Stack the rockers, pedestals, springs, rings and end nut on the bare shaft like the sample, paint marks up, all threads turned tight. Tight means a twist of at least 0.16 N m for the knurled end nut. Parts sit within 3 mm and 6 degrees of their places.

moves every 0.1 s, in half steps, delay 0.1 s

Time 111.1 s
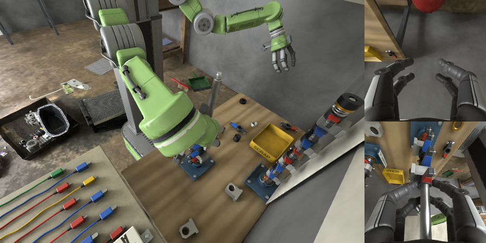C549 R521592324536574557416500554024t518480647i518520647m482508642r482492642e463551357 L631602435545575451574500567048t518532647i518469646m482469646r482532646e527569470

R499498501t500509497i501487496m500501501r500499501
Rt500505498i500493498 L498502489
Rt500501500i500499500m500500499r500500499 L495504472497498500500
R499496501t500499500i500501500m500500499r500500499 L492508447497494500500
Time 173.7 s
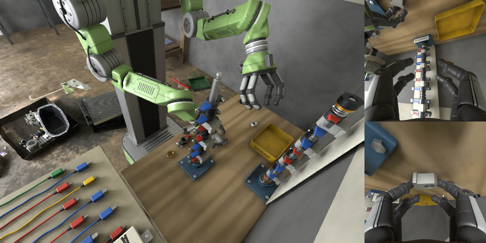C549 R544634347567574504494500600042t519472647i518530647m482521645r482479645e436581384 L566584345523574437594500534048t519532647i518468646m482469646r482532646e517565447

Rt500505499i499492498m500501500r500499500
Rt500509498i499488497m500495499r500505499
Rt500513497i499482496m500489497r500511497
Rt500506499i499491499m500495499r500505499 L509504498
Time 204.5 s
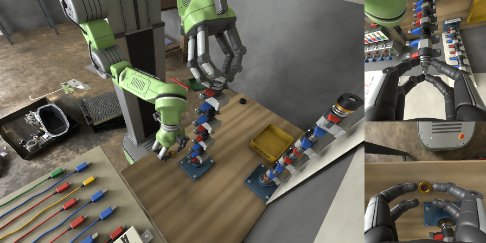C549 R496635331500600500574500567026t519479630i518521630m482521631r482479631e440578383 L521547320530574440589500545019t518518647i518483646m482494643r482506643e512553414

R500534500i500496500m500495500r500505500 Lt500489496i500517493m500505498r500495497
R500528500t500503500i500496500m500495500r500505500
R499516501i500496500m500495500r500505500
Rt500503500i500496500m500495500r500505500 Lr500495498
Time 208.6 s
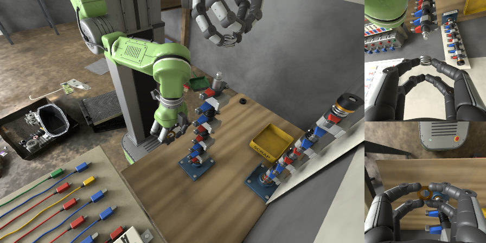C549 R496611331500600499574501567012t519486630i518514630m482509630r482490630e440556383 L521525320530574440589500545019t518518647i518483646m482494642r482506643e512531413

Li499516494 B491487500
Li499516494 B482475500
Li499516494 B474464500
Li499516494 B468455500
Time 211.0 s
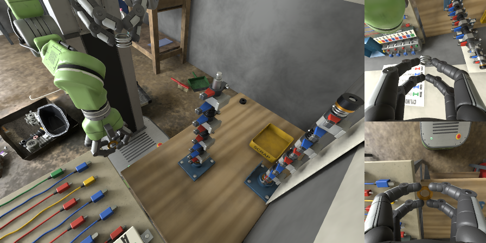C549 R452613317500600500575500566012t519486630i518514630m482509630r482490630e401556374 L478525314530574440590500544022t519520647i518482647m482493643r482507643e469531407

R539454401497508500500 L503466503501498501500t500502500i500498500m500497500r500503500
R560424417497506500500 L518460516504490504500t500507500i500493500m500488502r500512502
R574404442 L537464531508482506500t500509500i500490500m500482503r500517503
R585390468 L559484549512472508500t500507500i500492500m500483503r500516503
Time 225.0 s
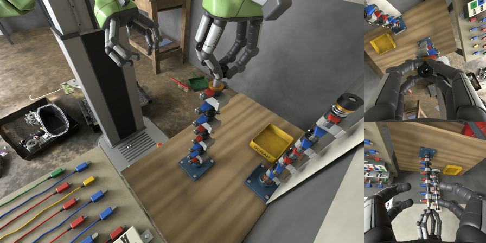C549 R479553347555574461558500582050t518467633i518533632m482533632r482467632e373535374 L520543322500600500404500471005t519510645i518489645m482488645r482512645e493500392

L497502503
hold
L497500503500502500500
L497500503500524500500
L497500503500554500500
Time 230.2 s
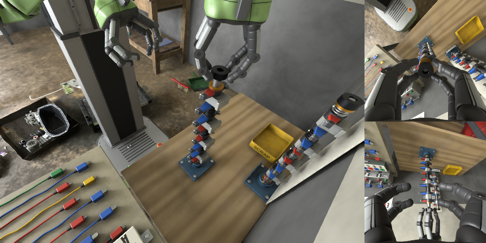C549 R478553347555574461558500582050t518467633i518533632m482533632r482467632e374539374 L520544322500600500600500508026t518521647i518479647m482479647r482521647e493498393

L500498503500380500500e500500500
L500500503500380500500e500500500
L500500503500380500500e500502500
L500498503500380500500e500500500
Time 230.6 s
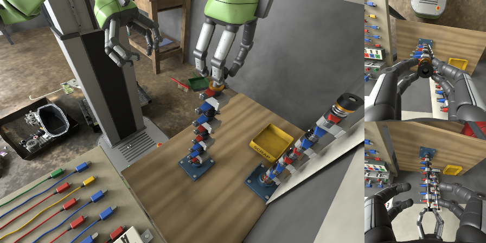C549 R478553347555574461558500582050t518467633i518533632m482533632r482467632e375540373 L520544322500600500550500587026t518521647i518479647m482479647r482521647e493499393

L500498503500380500500e500500500
L499498501500380500500e499500501
L499500501500380500500e499502501
L500500503500380500500e499502501
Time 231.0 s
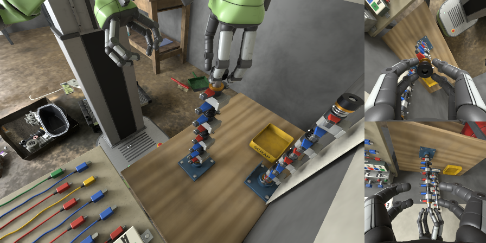C549 R479553347555574462558500582050t518467633i518533632m482533632r482467632e375540373 L520544322500600500477500597026t518521647i518479647m482479647r482521647e493499392

L500500503500380500500e500500500
L500498503499380499500e500498500
L500498503499380499500e499500501
L498498504500380500500e499504501
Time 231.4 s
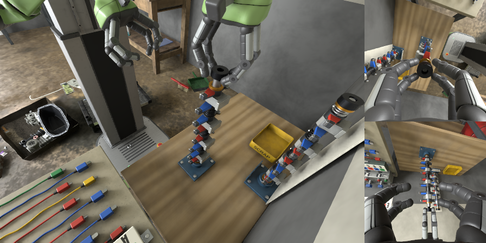C549 R479553347555574462558500582050t518467633i518533632m482533632r482467632e375540373 L520544322500600500411500546026t518521647i518479647m482479647r482521647e493498392

L498498504500382500500
Re501500501 L500498503500398500500e500498500
L499498501500422500500
L499500501500456500500
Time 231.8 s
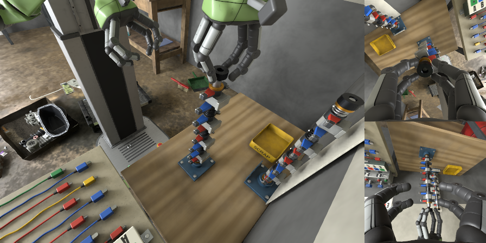C549 R479553347555574462558500582050t518467633i518533632m482533632r482467632e375540373 L520544322500600501406500467026t518521647i518479647m482479647r482521647e493498393

L500498503499484499500
hold
hold
Lt500496500i500504500m500503500r500496500
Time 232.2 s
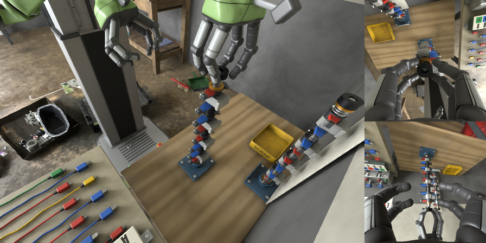C549 R479553347555574462558500582050t518467633i518533632m482533632r482467632e375540373 L520544322500600500414500449026t518521647i518479647m482479647r482521647e492497393

Lt500494500i500506500m500505500r500494500
Lt500494500m500505500r500494500
Lt500496500i500505500m500506500r500494500
L499498501500502500500t500497498i500505498m500504498r500496498
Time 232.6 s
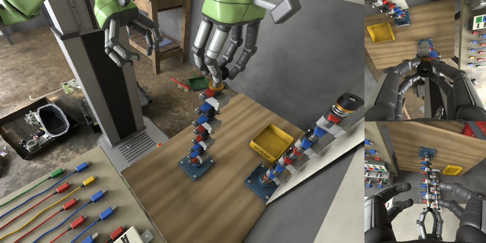C549 R479553347555574462558500582050t518467633i518533632m482533632r482467632e375540373 L520544322500600500414500449017t518516647i518483647m482483647r482517647e492498393

L500498503500504500500t500493497i500510496m500508497r500492496
L500498503500510500500i500509496
L500498503500520500500t500492497i500510496m500508497r500492497
L499498501500544500500t500491496i500512495m500509496r500490496
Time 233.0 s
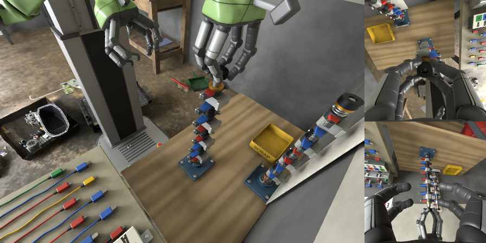C549 R479553347555574462558500582050t518467633i518533632m482533632r482467632e375540373 L520544322500600500412500452012t518514646i518486646m482487646r482512645e493498393

L500498503499570501500m500509496
L500496503499594501500i500512495
L500496503500608500500t500492497i500514495m500510496r500490496
L499496501500614500500t499490496i500515494m500512495r500488495
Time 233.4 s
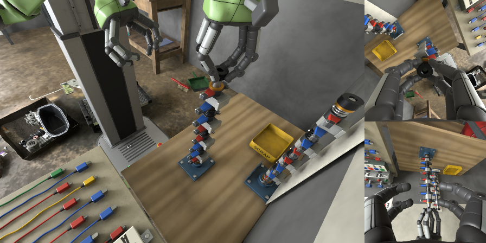C549 R479553347555574462558500582050t518467633i518533632m482533632r482467632e375540373 L520544322500600500400500506011t519513646i518486646m482487645r482511645e493501392

L497496503500616500500t499489495i500517493m500514494r500486494e499506499
L497496503500618500500t499489495i500517492m500515493r500485493
L497496503500618500500e500500500
L497496503500618500500e501498499
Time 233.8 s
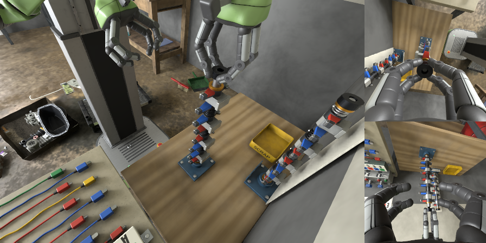C549 R479553347555574462558500582050t518467633i518533632m482533632r482467632e374539373 L520545322500600500438500578008t519511645i518487646m482488645r482510645e493502392

L497496503499618501500e500496500
L497496503499618501500
L497496503500616500500e502502496
L497496503500616500500e502498496
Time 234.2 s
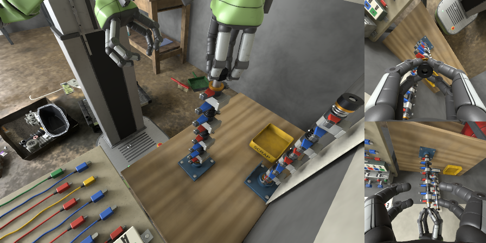C549 R479553347555574462558500582050t518467633i518533632m482533632r482467632e374539373 L520545322500600500507500600008t519511645i518487646m482488645r482510645e493503392

L497496503500618500500e501494499
L496496504500618500500e501498499
L496496504500618500500e501498499
L496496504500618500500e501500499
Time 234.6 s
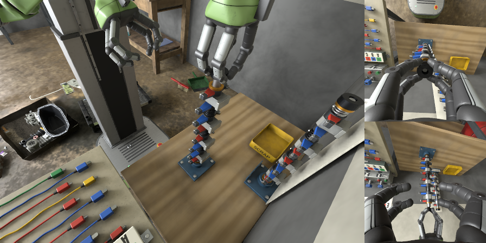C549 R479553347555574462558500582050t518467633i518533632m482533632r482467632e374538373 L520545322500600500579500562008t519511645i518487645m482488645r482511645e493503392

L496496504500618500500e501498499
L496496504500616500500e501496499
L498496504500618500500e503498497
L498496504500618500500e501500499
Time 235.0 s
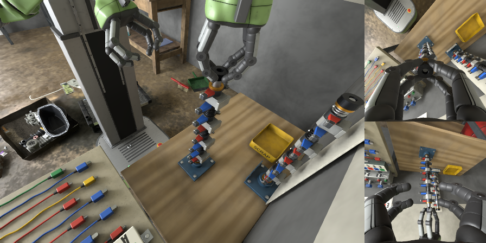C549 R479553347555574462558500582050t518467633i518533632m482533632r482467632e374538373 L520545322500600500598500482008t519512645i518488645m482488645r482511645e493503392

L498496504500618500500e501500499
L498496504500616500500e501498499
L498496504499618501500e501498499
L498496504499618501500
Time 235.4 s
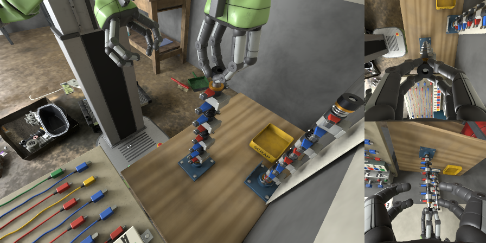C549 R479553347555574462558500582050t518467633i518533632m482533632r482467632e374539373 L520545322500600501552501415008t519512645i518488645m482489645r482511645e493503391

L498496504500614500500e500508497
L498496504499598499500
L498496504499576499500
L498496504500544500500
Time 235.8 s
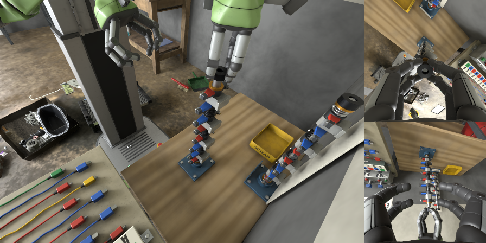C549 R479553347555574462558500582050t518467633i518533632m482533632r482467632e374539373 L520545322500600500470500405008t519511645i518488645m482489645r482511645e493506391

hold
L498496504500502500500
Lt499492496i500514494m500511495r500488494
Lt499494498i500510496m500508497r500491497
Lt499497498i500506497m500504498r500495498
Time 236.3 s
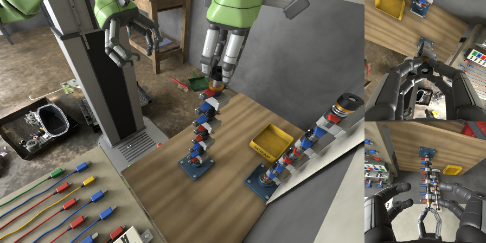C549 R479553347555574462558500582050t518467633i518533632m482533632r482467632e374539373 L520545322500600500457500410009t519512646i518487646m482488645r482511645e493506391

L498496504500498500500t499504500i500498499m500497500r500504500
Lt499508501i500492501m500492502r500509501
L499496501500492500500t499508501i500492501m500491502r500509501
L499498501500464500500t500507501i500492502m500491502r500509502
L500500503500432500500t500503501i500497501m500496501r500504501
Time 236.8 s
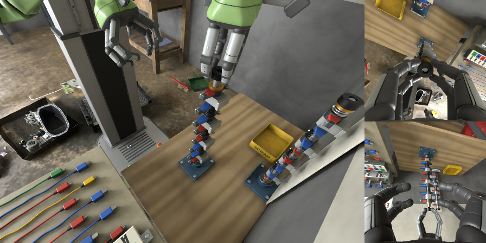C549 R479553347555574462558500582050t518467633i518533632m482533632r482467632e374539373 L520544322500600500460500409022t518519646i518482646m482482646r482518646e493505391

L500500503500406500500t501500500m500499500r500501500
L500498503500390500500t500499500
L500498503500384500500
L500498503500382500500e500484503
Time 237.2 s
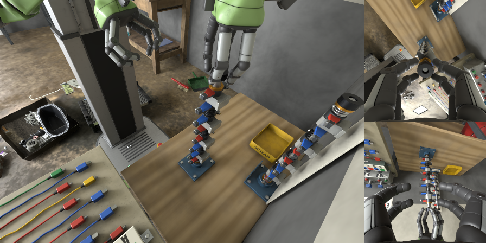C549 R479553347555574462558500582050t518467633i518533632m482533632r482467632e374539374 L520545322500600500520500402027t519522647i518478647m482478647r482521647e493501392

L498498504500382500500
L498500504500382500500e499496501
L500500503500382500500e499500501
L500500503500382500500e499502499
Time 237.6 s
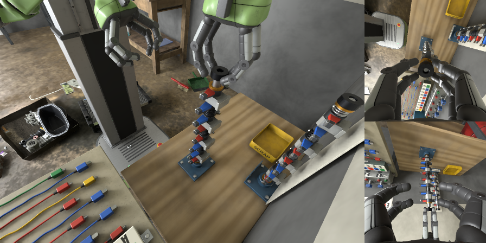C549 R478553347555574462558500582050t518467633i518533632m482533632r482467632e374539374 L520544322500600500587500450027t518521647i518479647m482478647r482521646e493499393

L500496503500380500500e499498499
L499498501500380500500e499502499
L499498501500382500500e499500499
L500498503500382500500e500500500
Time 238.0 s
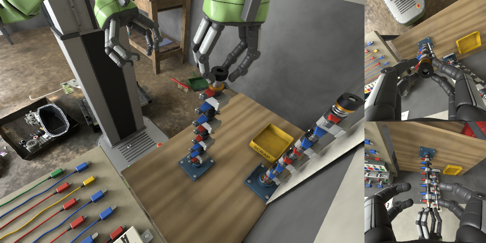C549 R479553347555574461558500582050t518467633i518533632m482533632r482467632e374539373 L520544322500600500590500543027t518521647i518479647m482478647r482521646e493499393

L500498503500382500500e500500500
L500500503500382500500e500502500
L500500503500382500500e500500500
L500498503500380500500e500498500
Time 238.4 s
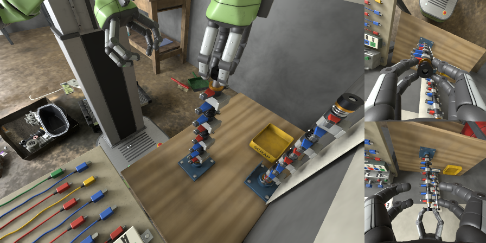C549 R478553347555574461558500582050t518467633i518533632m482533632r482467632e374539373 L520545322500600500538500593027t518521647i518479647m482478647r482521646e493499393

L499498501500380500500e501498499
L499498501500382500500e500502500
L500498503500382500500e499502501
L500498503500382500500e500498500
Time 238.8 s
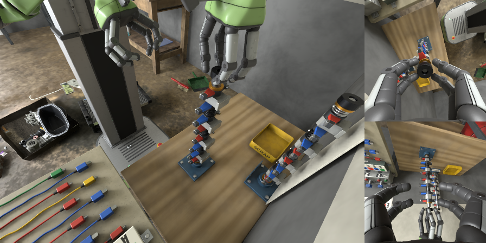C549 R479553347555574461558500582050t518467633i518533632m482533632r482467632e374539373 L520545322500600500455500589027t518521647i518479647m482478647r482521646e493499392

L500498503499380499500e499500501
L500500503499380499500e499504501
L498500504500382500500e499502501
L500498503499386501500e500498500
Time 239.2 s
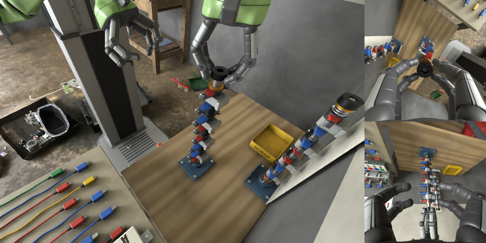C549 R479553347555574462558500582050t518467633i518533632m482533632r482467632e374539373 L520545322501600500403500524027t518521647i518479647m482478647r482521646e493499393

L500498503500400500500
Re500498500 L500500503500422500500e501502499
L499498501500456500500
L499498501500484500500
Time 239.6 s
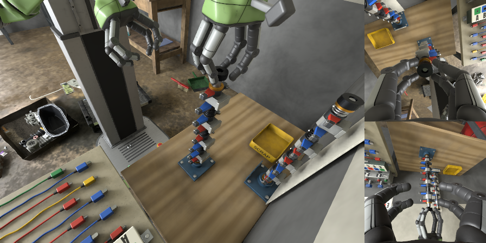C549 R479553347555574462558500582050t518467633i518533632m482533632r482467632e374539374 L520545322500600500413500451027t518521647i518479647m482478647r482521646e493499392

hold
hold
Lt500497500i500504500m500503500r500498500
Lt500495500i500506500m500506500r500496500
